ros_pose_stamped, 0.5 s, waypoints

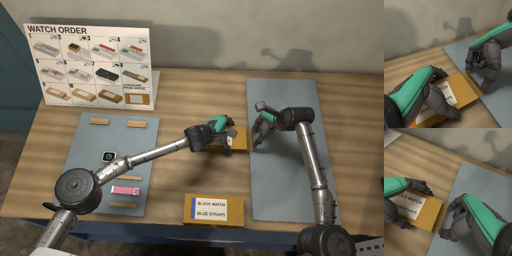R 622 -329 40, -34 35 -87, 93 -2 -37, 34, tips 15 13 124, 14 81 125, 6 43 75, -10 40 66, -21 39 60. L 625 -244 29, -4 -48 -88, -100 9 0, 85, tips 15 8 124, 21 -93 126, 4 -92 126, -13 -90 122, -28 -95 107. Base. Camera 186 -154 907, 47 4 -88, 6 -100 -2
right_pose: {position: {x: 0.6224, y: -0.3289, z: 0.0403}, orientation: {x: -0.715, y: -0.653, z: 0.005, w: 0.251}}
right_gripper: {position: 0.0337}
right_thumb: {thumb_x: 0.0152, thumb_y: 0.0133, thumb_z: 0.1241}
right_index: {index_x: 0.0145, index_y: 0.0805, index_z: 0.1250}
right_middle: {middle_x: 0.0062, middle_y: 0.0434, middle_z: 0.0748}
right_ring: {ring_x: -0.0101, ring_y: 0.0401, ring_z: 0.0663}
right_little: {little_x: -0.0211, little_y: 0.0390, little_z: 0.0598}
left_pose: {position: {x: 0.6246, y: -0.2443, z: 0.0290}, orientation: {x: 0.655, y: -0.714, z: 0.166, w: 0.182}}
left_gripper: {position: 0.0851}
left_thumb: {thumb_x: 0.0151, thumb_y: 0.0077, thumb_z: 0.1236}
left_index: {index_x: 0.0206, index_y: -0.0930, index_z: 0.1262}
left_middle: {middle_x: 0.0036, middle_y: -0.0920, middle_z: 0.1257}
left_ring: {ring_x: -0.0130, ring_y: -0.0904, ring_z: 0.1218}
left_little: {little_x: -0.0281, little_y: -0.0951, little_z: 0.1070}
base: {forward: 0.0000, left: 0.0000, turn_left: 0.000}

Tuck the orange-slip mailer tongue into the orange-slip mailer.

right_pose: {position: {x: 0.6233, y: -0.3261, z: 0.0454}, orientation: {x: -0.695, y: -0.680, z: -0.005, w: 0.235}}
right_gripper: {position: 0.0356}
right_thumb: {thumb_x: 0.0150, thumb_y: 0.0132, thumb_z: 0.1245}
right_index: {index_x: 0.0168, index_y: 0.0847, index_z: 0.1263}
right_middle: {middle_x: 0.0063, middle_y: 0.0436, middle_z: 0.0743}
right_ring: {ring_x: -0.0102, ring_y: 0.0402, ring_z: 0.0655}
right_little: {little_x: -0.0212, little_y: 0.0391, little_z: 0.0592}
left_pose: {position: {x: 0.6226, y: -0.2480, z: 0.0279}, orientation: {x: 0.650, y: -0.717, z: 0.165, w: 0.188}}
left_gripper: {position: 0.0701}
left_thumb: {thumb_x: 0.0124, thumb_y: -0.0310, thumb_z: 0.1244}
left_index: {index_x: 0.0208, index_y: -0.0747, index_z: 0.1265}
left_middle: {middle_x: 0.0047, middle_y: -0.0812, middle_z: 0.1251}
left_ring: {ring_x: -0.0121, ring_y: -0.0834, ring_z: 0.1218}
left_little: {little_x: -0.0275, little_y: -0.0918, little_z: 0.1082}
base: {forward: 0.0000, left: -0.0001, turn_left: 0.000}
